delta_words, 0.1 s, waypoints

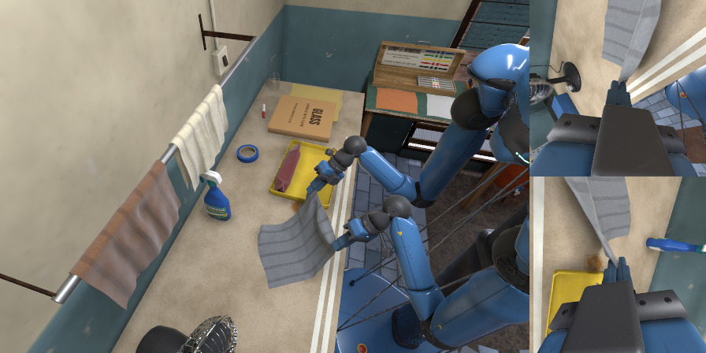R 167 814 650, -57 79 -20, -78 -60 -14, 6. L 225 822 429, -61 79 -9, 76 61 23, 2. Base. Camera 1845, -1 75 66, 100 1 0

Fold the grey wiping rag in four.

R right 4 down 3 away 2 tipleft 1 close 6 L right 4 down 4 away 1 tipright 1 close 2 B500500500
